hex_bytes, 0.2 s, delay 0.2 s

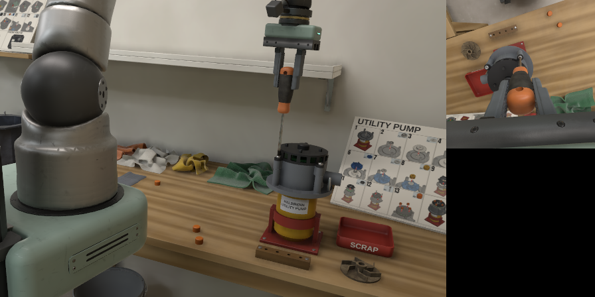R 143 60 837, -1 100 2, -85 -2 53, 31. Base. Camera 448, 2 25 97, 100 -7 0

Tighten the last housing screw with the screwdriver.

7FA7FA7D37FC80641FCDC800800800
